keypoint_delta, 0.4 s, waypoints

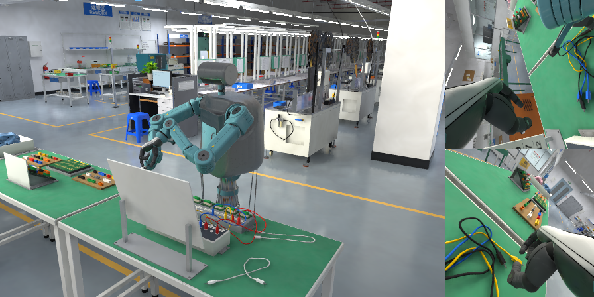R -459 785 1882, 0 100 0, -83 0 56, 11, tips 17 29 106, 17 66 108, 6 44 74. L -365 568 1632, -5 82 -57, 100 0 -9, 14, tips 15 -26 124, 15 -68 125, 7 -43 74. Base. Camera 832, 0 28 96, 100 -1 0

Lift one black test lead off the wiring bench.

R502510502504500497496500502t500499500i500500500m500500500 L500500500t499500500i500500500m500500500 B500500500
